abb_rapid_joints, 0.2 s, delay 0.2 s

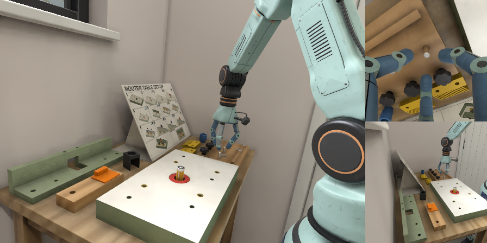R joints 49 13 119 13 41 -83, 251 -305 56, 1 0 -100, 91 41 1, 38, tips 0 -27 147, 23 13 147, -23 14 147. Torso joints 171. Base. Camera 167 481 312, 29 -93 -23, -94 -32 10
MoveAbsJ [49.1,12.8,119.2,13.2,41.1,-82.6], vmax, fine, tool0;
g_MoveTo 38.1;
Set_thumb [0.0,-27.3,147.0];
Set_index [23.5,13.3,146.7];
Set_middle [-23.3,13.6,146.6];
Set_torso [171.3];
Set_base [0.0,0.0,0.0];

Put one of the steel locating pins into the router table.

MoveAbsJ [48.5,15.7,120.6,14.2,36.7,-83.4], vmax, fine, tool0;
g_MoveTo 26.6;
Set_thumb [0.0,-22.4,147.0];
Set_index [19.0,11.0,146.7];
Set_middle [-18.8,11.3,146.6];
